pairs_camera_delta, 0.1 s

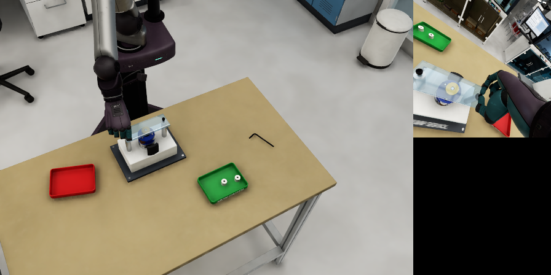R -270 -7 1361, -7 59 81, 31 78 -54, 0, tips 18 36 106, 20 55 108, 7 45 63, -10 42 57, -22 42 51. Base. Camera 1255, 5 -60 -80

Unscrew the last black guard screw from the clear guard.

position x=+1 y=+0 z=+1 rotation rx=+1.4 ry=-14.6 rz=-20.9 grip=+1 thumb thumb_x=+1 thumb_y=+8 thumb_z=-4 index index_x=+1 index_y=-9 index_z=-5 middle middle_x=+0 middle_y=+0 middle_z=+0 ring ring_x=+0 ring_y=+0 ring_z=+0 little little_x=+0 little_y=+0 little_z=+0 | base forward=+0 left=+0 turn_left=+0.0
